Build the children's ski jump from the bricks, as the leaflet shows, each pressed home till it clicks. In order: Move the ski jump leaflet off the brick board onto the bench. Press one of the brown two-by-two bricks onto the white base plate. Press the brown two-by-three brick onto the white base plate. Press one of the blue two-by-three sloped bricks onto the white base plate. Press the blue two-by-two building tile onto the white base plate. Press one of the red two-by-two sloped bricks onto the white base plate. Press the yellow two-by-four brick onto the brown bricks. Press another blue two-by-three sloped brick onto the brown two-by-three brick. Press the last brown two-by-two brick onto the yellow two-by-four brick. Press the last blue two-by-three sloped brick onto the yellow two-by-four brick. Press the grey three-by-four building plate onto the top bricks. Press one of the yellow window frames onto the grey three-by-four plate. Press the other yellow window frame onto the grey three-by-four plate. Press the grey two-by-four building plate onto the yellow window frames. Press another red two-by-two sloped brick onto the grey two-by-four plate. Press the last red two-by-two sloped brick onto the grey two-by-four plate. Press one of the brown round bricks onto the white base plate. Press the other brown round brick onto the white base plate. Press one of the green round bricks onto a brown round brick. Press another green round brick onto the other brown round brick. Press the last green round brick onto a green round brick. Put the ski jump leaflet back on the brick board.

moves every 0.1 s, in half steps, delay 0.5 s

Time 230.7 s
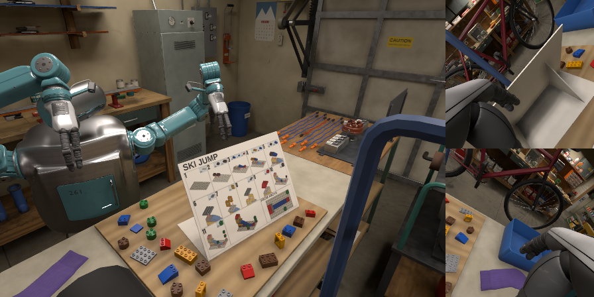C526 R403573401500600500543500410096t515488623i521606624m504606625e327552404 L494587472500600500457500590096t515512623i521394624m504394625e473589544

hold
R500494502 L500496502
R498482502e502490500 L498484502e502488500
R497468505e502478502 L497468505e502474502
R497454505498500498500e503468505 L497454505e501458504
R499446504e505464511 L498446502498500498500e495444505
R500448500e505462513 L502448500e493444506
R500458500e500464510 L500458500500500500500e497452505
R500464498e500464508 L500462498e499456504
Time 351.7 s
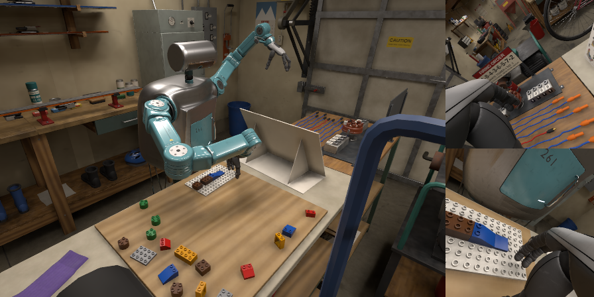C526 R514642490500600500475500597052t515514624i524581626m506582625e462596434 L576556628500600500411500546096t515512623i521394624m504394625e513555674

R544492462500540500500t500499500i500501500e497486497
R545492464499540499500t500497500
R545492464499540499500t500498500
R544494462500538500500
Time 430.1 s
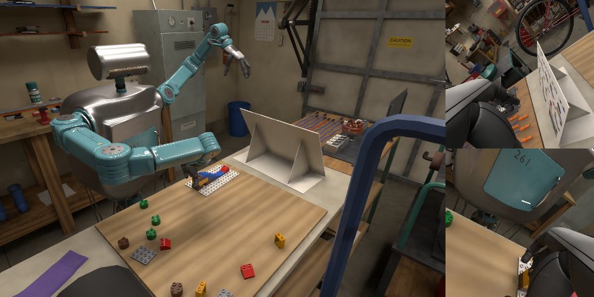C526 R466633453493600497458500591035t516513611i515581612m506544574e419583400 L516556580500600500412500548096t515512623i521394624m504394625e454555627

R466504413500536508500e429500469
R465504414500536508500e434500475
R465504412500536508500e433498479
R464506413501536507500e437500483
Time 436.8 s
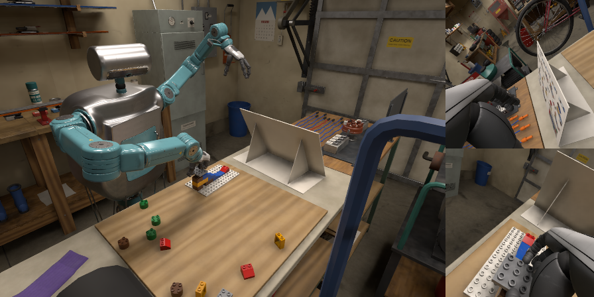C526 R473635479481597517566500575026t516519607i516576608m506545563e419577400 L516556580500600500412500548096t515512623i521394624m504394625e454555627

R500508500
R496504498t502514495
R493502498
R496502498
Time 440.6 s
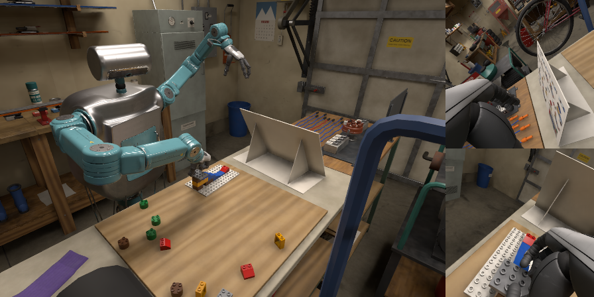C526 R474635478478596519566500575012t518528606i517566608m506543574e419579400 L516556580500600500412500548096t515512623i521394624m504394625e454555627

R503504497t500503500e501496501
R501508499t500503499i500497499m500501500
R500514500t500501500i500501500m500500501
R499522501t500501500i500501500
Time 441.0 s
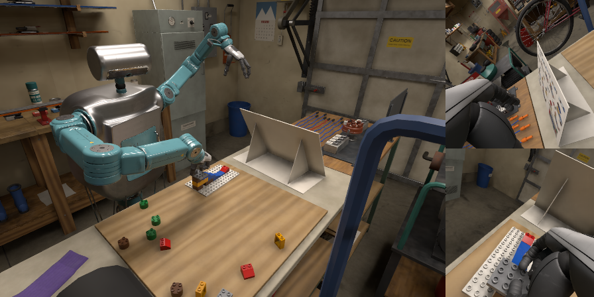C526 R474635478478596519566500575009t517529606i518563607m506543574e419579400 L516556580500600500412500548096t515512623i521394624m504394625e454555627

R500524500
R499530501t500500501
R499532501i499502502
hold
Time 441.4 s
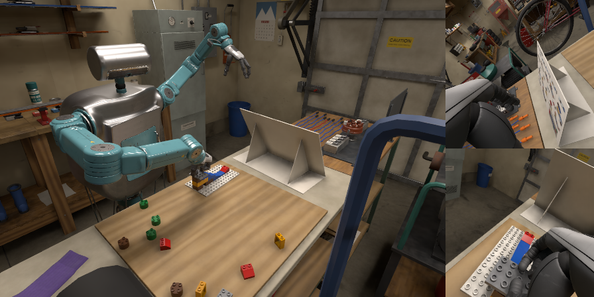C526 R475637478479596519566500575005t518532605i518560607m506544574e419579400 L516556580500600500412500548096t515512623i521394624m504394625e454555627

Rt499498504i499503504
Ri499504504
Rt499497505i499504505
R499526499t498494505i498508504
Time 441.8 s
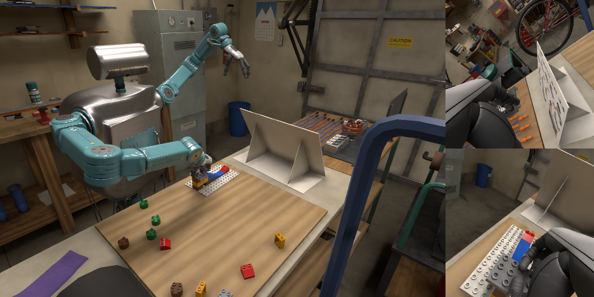C526 R475638478480596519566499575003t518534603i519560605m506544574e420581400 L515556580500600500412501548096t515512623i521394624m504394625e454555627

R499512499t498493506i498509505
R499496499t498492506
R497488500t498491505i498508504
R497486500
R497486500496500496500t499497500i500500499
R497486500492500489500t501503497i501496497e497466500
R499486501488500484500t501504497i501495497e499458501
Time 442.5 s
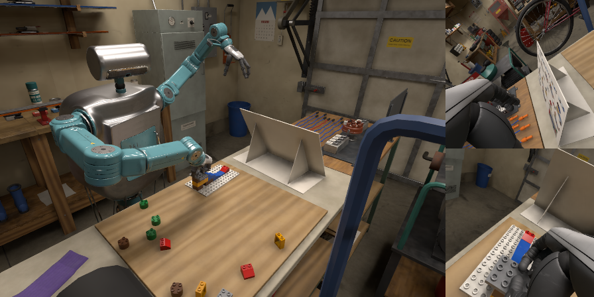C526 R475637478479596519566500575008t518531607i517565609m506544575e420580400 L516556580500600500412500548096t515512623i521394624m504394625e454555627

R497486503485500481500
R497488503483500483500t500502499
R497488503485500484500
R497490503489500486500
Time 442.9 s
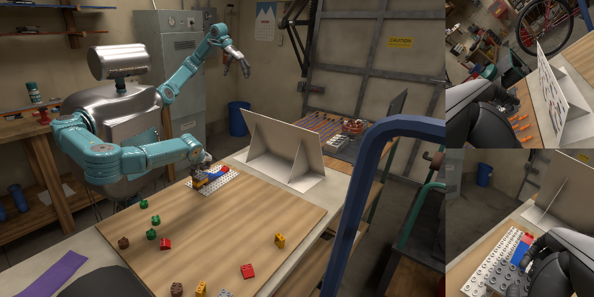C526 R474635478481597517566500575016t516525610i517568610m506544575e419576400 L516556580500600500412500548096t515512623i521394624m504394625e454555627

R497492503492500489500
R499496501494500494500
hold
R500500500
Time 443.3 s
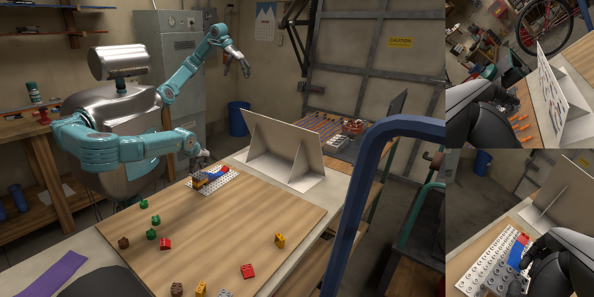C526 R475632478493600506566500575010t517529607i518564608m506544575e419568401 L516556580500600500412500548096t515512623i521394624m504394625e454555627

hold
hold
Rt500499501i500501502
Rt501493509i499509511m499501510
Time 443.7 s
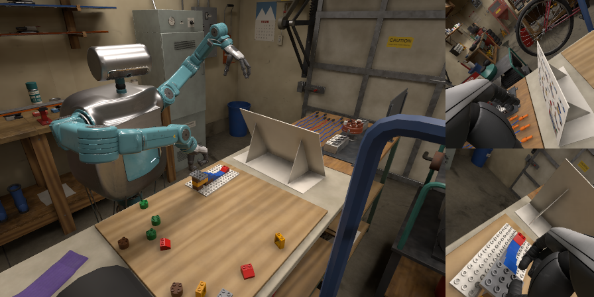C526 R474631478500600500566500575009t517530607i518564608m506544575e419565402 L516556580500600500412500548096t515512623i521394624m504394625e454555627

Rt502480517i501524517m498513533
Rt501467516i504534514m498541547
Rt500468508i505530505m500554539
Rt497477500i506516499m502548517
Ri504506498m502527502
Rm501512499
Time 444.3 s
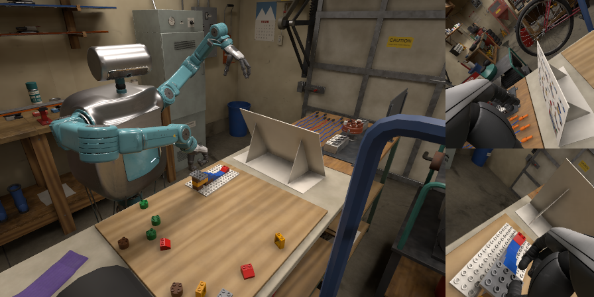C526 R474631478500600500566500575016t518526612i517570616m506544581e419565402 L516556580500600500412500548096t515512623i521394624m504394625e454555627

Rt499498499
Ri500503499
R500496486499506499500t499505501i500496500m500493500
R499486459499514499500t499511501i500491500m500488500
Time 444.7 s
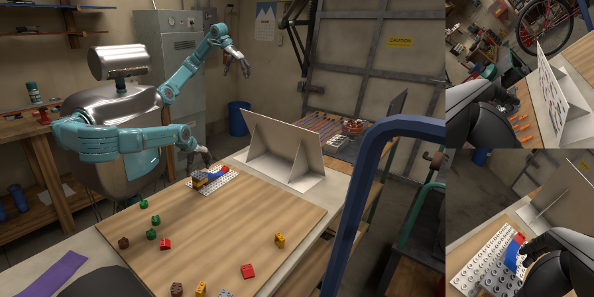C526 R474631478500600500566500575096t517489624i523604625m506601626e419565402 L516556580500600500412500548096t515512623i521394624m504394625e454555627

R499478432500522500500t499515501i500490500m500488500
R500472411500528500500t500514501m500488500e440480461
R501474400500530500500t500513500i500493499m500488500
R502480393500532500500t500513500i500490500m500488500
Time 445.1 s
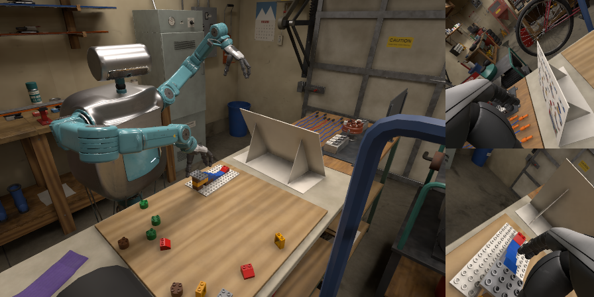C526 R474631478500600500566500575096t516488623i524603625m506606625e418565401 L516556580500600500412500548096t515512623i521394624m504394625e454555627

R505488390499532501500t500512500i500489500m500488500
R507492388499532501500t500511500i500489500m500488500
R507496388500532500500t500509500i500489500m500488500e447504476 Le499498499
R508500387500530500500t500509500i500489500m500495500e452506482
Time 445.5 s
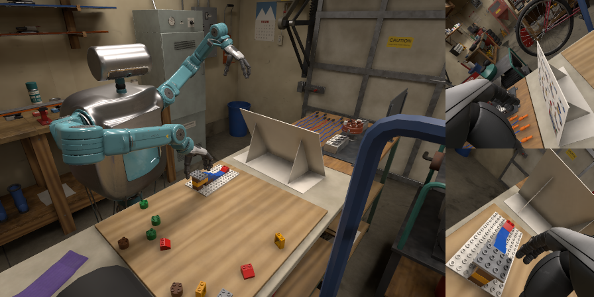C526 R474625459501600500580499561068t515506625i524590626m506588625e406562393 L516556580500600500412501548096t515512623i521394624m504394625e454555627

R508502387500530500500t500502500i500494500m500495500e458506485
R509504388500532500500t500503500i500496500
R511502390500532500500t500502499i500497499m500497499
R512504389499532501500t501510498i500494499m500495499
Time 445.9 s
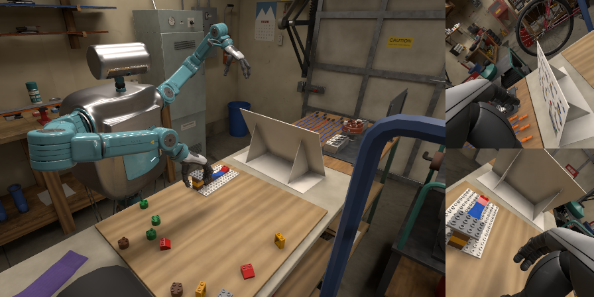C526 R475623439500600500590500543043t515518625i524578626m506575625e394563387 L516556580500600500412500548096t515512623i521394624m504394625e454555627

R514504387497532500500t500502500i500498500m500499500
R515504389497532500500t500506499i500497499m500497499
R515502389500534500500t500496501i500503501m501503501e503502500
R516500390500536500500t500497501e511498503
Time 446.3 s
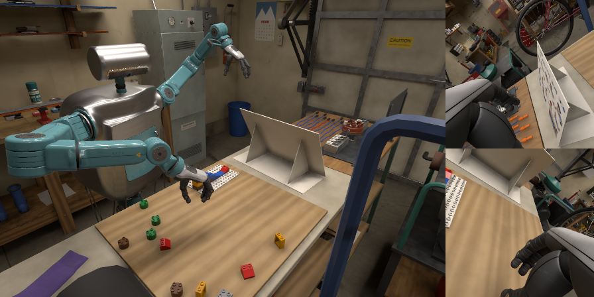C526 R477624415500600501598500521030t515523625i524569626m506568625e386565384 L516556580500600500412500548096t515512623i521394624m504394625e454555627

R519502390499536499500i500503501m500503501e518502505
R519506393497534500500e528506506
R518512403497532500500
R516520418499526499500
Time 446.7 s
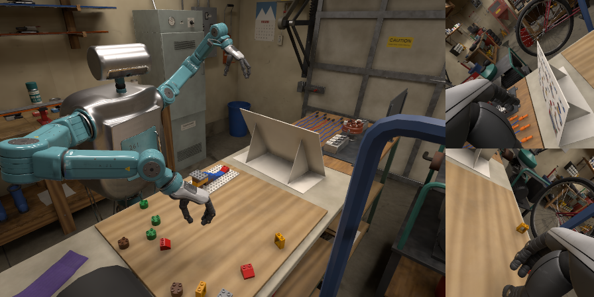C526 R480624391500600500600500498021t515529624i524565625m506565624e385567383 L516556580500600500412500548096t515512623i521394624m504394625e454555627

R511528445499518499500
R506532472500510500500
R503526492
hold
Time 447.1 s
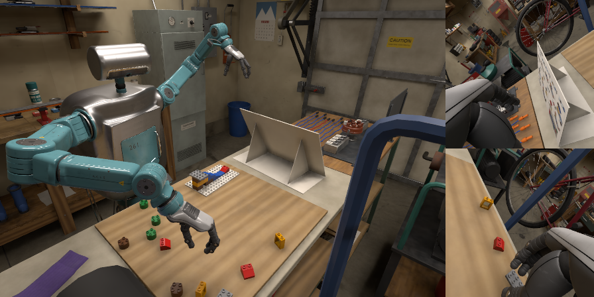C526 R484625368500600500596500472028t515526625i524568626m506569626e390568384 L516556580500600500412500548096t515512623i521394624m504394625e454555627

hold
hold
R496520501
R493540504500498500500
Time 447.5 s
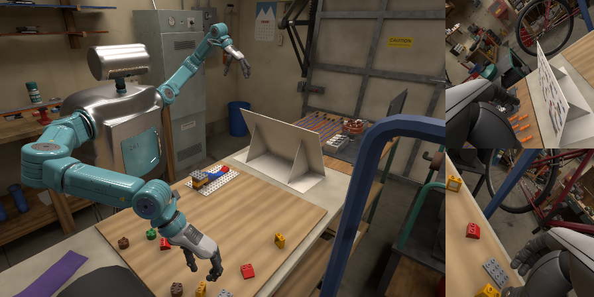C526 R485632358500600501592500461028t515526625i524568626m506569626e394572385 L516556580500600500412500548096t515512623i521394624m504394625e454555627

R493548504
R496544504t500504500i500496500m500497500
R497538503t500507500i500493500m500495500
R499528501m500495500e504504502
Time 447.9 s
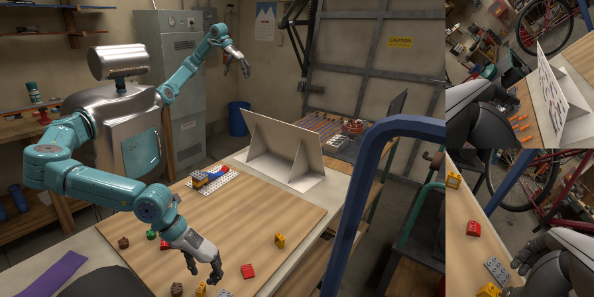C526 R485633358500600500592500461028t515526625i524568626m506569626e394573385 L516556580500600500412500548096t515512623i521394624m504394625e454555627

R500514500t500506500i500493500m500494500
Rt500505500i500493500m500495500
R500502500t500505500i500493500m500494500
Rt500507497i499495498m500497498
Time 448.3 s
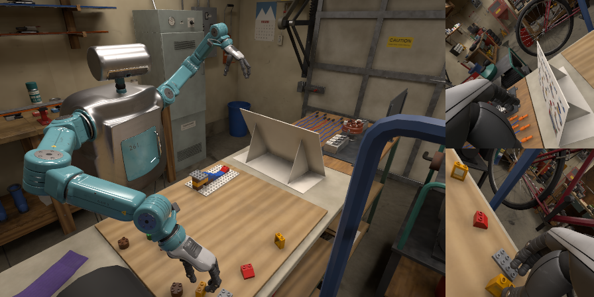C526 R484642359500600501593500462022t515529625i524565626m506566626e393577384 L516556580500600500412500548096t515512623i521394624m504394625e454555627

Rt502522491i498489495m500491495
Rt504534484i497484492m499486492
Rt505537482i496482492m499484492
Ri496481492
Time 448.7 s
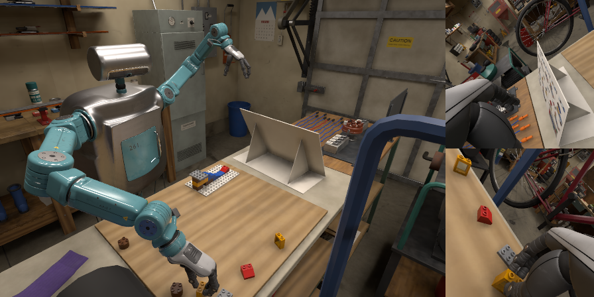C526 R484644359500600500593500462013t515532625i524559627m506561626e394577385 L516556580500600500412500548096t515512623i521394624m504394625e454555627

hold
R500486503500498500500
R497464508500494500500
R494450520499486499500
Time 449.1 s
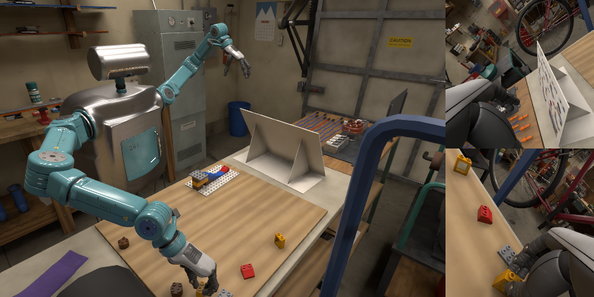C526 R484644359500600501593500462009t514534624i524558625m506560625e394577385 L516556580500600500412500548096t515512623i521394624m504394625e454555627

R489452535499476499500
R486462546500468500500
R486468552501464501500t507536482m498483491
R485474553501462501500
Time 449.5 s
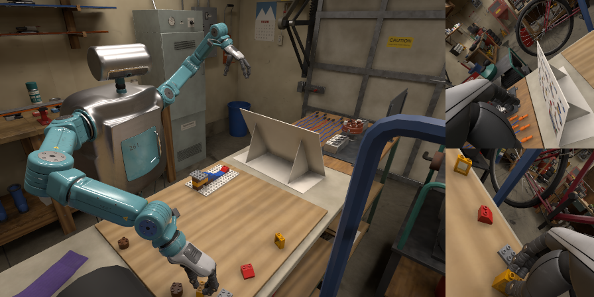C526 R484643359500600501593500463009t514535624i525557626m507560625e393575384 L516556580500600500412500548096t515512623i521394624m504394625e454555627

R483478552500464500500
R485480551500466500500
R486482546500468500500
R488486542501470501500e492492500
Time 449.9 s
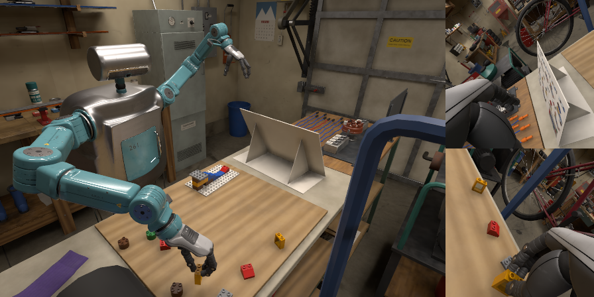C526 R482633367500600500598500481009t514535624i525557625m507560625e387573383 L516556580500600500412500548096t515512623i521394624m504394625e454555627

R489490535501476501500
R494492523500484500500
hold
R499500501
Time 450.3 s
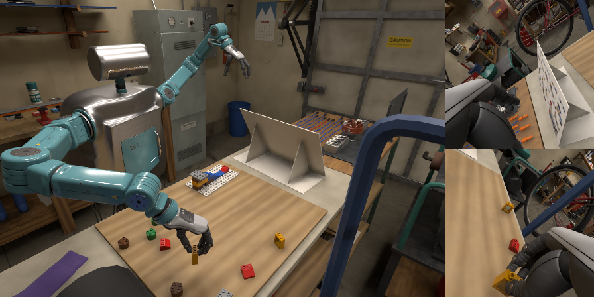C526 R478629378500600500600500507009t515535624i525558626m505560625e383573382 L516556580500600500412500548096t515512623i521394624m504394625e454555627

R500500500
hold
Rt508536482i494481491m500484492 B500500501
B504499510
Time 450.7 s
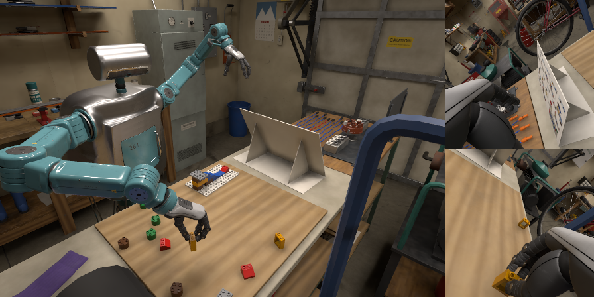C526 R477626384500600499597500522009t515535624i525558626m505560625e383572382 L516556580500600500412500548096t515512623i521394624m504394625e454555627

B510497527
Rt504535482m499487494 B516494544
Rt500534482i503478491m500490495 B520493555
Rt497534482 B521493559
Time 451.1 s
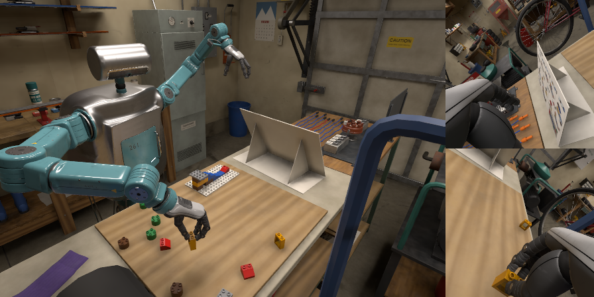C526 R477626385500600500597500522009t515535624i523558626m506560625e383572382 L515556580500600500412500548096t515512623i521394624m504394625e454555627

B520493557
Rt498535483m498486493 B517494547
Rt504535483i490482492m497482491 B511497531
Rt508534483m497480489 B504499512
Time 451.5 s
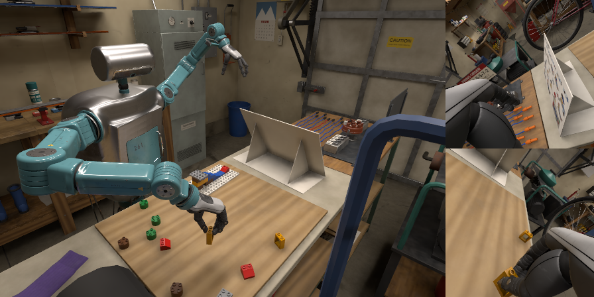C526 R497627392500600500594500534007t522536624i520561626m506556624e404572378 L512556591500600500407500537096t515512623i521394624m504394625e444555630

hold
Rt511534483m501481490
hold
Rt507535482i498479490m501485493
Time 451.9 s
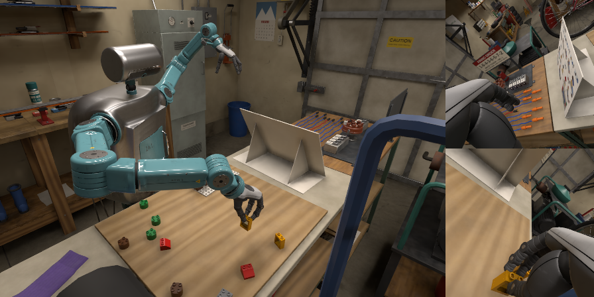C526 R519627404500600500588500547008t511536623i528555625m506563626e429572377 L505556603500600500403500523096t515512623i521394624m504394625e433555633

hold
Rt502535482i500479491m497487494
hold
hold
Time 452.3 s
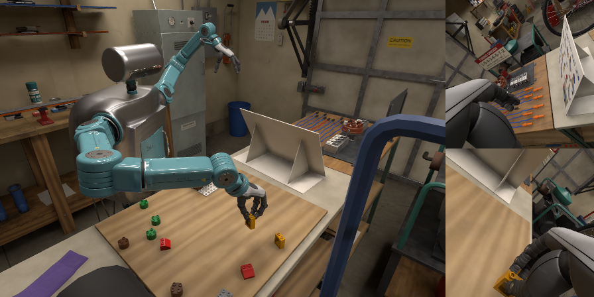C526 R519626404500600500588500547009t517535624i521559626m508559624e429572377 L505556603500600500403501523096t515512623i521394624m504394625e433555633

hold
R492498511500490500500i491483492m498484492
R484496525500480500500
R477494537500472500500
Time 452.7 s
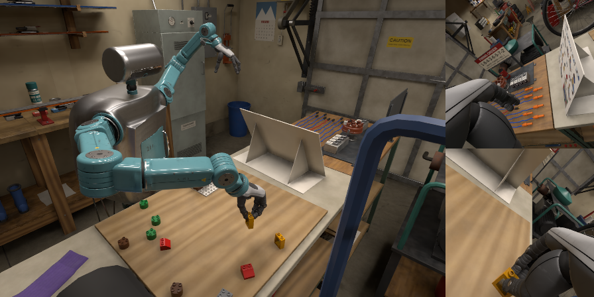C526 R519627404500600500588500547009t519534624i527558626m507559624e429572377 L505556603500600500403500523096t515512623i521394624m504394625e433555633

R474494544500468500500
R471494547500464500500t508534483i497480491m499483491
R469494548500462500500
R469494548500462500500
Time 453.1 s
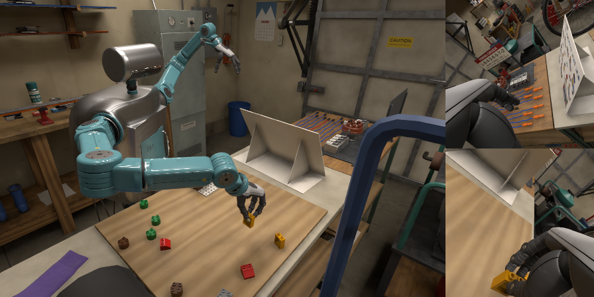C526 R517626407500600500585500553009t513535624i524558626m506561625e429572377 L505556603500600500403500523096t515512623i521394624m504394625e433555633

R469492548501464502500
R469492548501464502500e513496507
R469494548501462502500e510494506
R469494548500462500500
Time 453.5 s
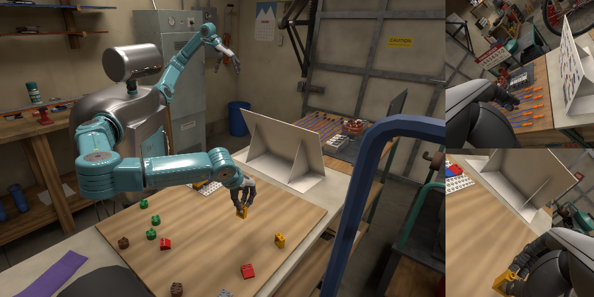C526 R511625416501600499568500573009t514535624i525558626m505560625e429573377 L505556603500600500403500523096t515512623i521394624m504394625e433555633

R469494548500462500500
R470492550500464500500
R470492550501464502500
R469494548501462502500
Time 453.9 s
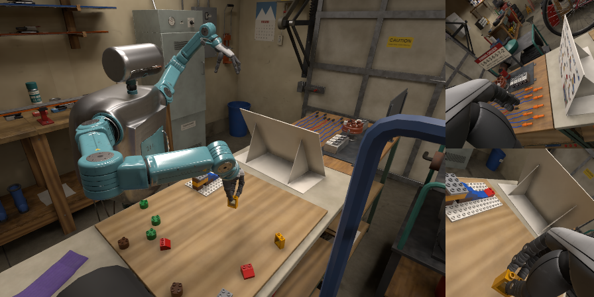C526 R505623427500600500546500589009t515535624i525558626m505560625e430573378 L505556603500600500403500523096t515512623i521394624m504394625e433555633

R469494548500462500500
R469494548500462500500
R469494548500464500500e527490520
R469494548501464502500
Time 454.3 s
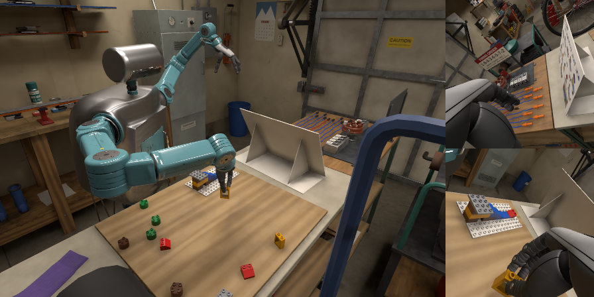C526 R498622437500600500521500598009t515535624i525558626m505560625e434573380 L505556603500600500403500523096t515512623i521394624m504394625e433555632

R469492548501462502500
R469494548501462502500
R471494547500464500500i495479490m500484492
R469496548500464500500
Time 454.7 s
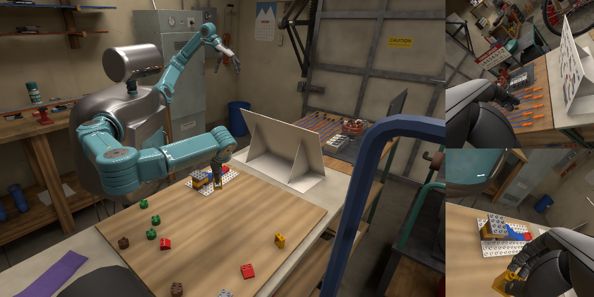C526 R491620449501600500489500599009t515535624i525558626m505560625e439573383 L505556603500600500403500523096t515512623i521394624m504394625e433555633

R469496548500462500500
R469498548500464500500i504480492m500488495e532494533
R473500547501466502500e530492534
R476504540501470502500t500535483i502479491e530502534
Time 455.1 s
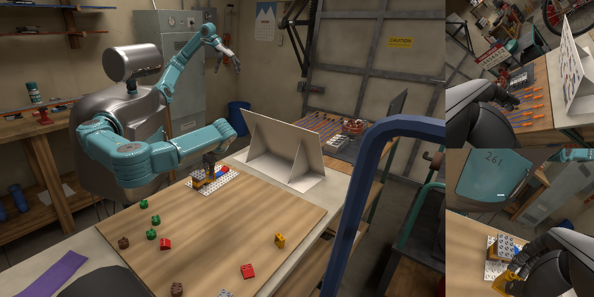C526 R485619458500600500466500594009t515535624i522559626m505560624e446572388 L505556603500600500403500523096t515512623i521394624m504394625e433555633

R480508534500474500500e524506528
R486516521500482500500
R492520511t498534482i503478490
R496516505500498500500
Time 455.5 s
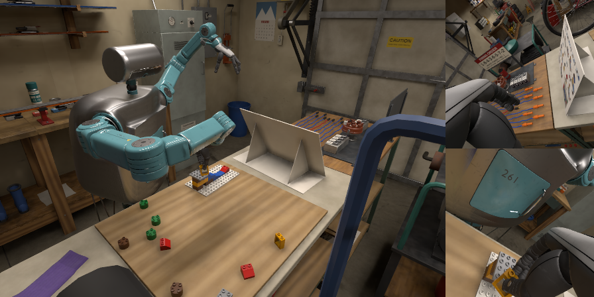C526 R479619468500600500442500582009t520535624i521559626m507557624e452571395 L505556603500600500403500523096t515512623i521394624m504394625e433555633

hold
Rt499535483i497480491m498487493
hold
Rm498483491
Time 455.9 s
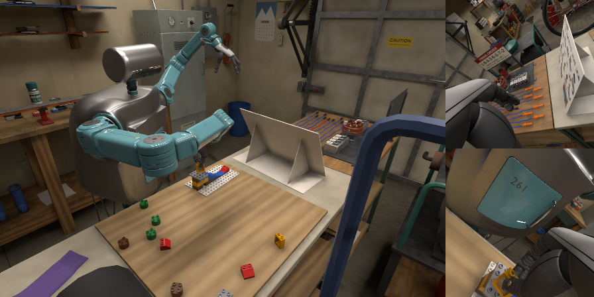C526 R476622473500600500432500573008t520535624i518559626m506557624e456573400 L505556603500600500403500523096t515512623i521394624m504394625e433555632

R504504495505504502500
R511510492514510504500
R511514492516512505500
R507510496
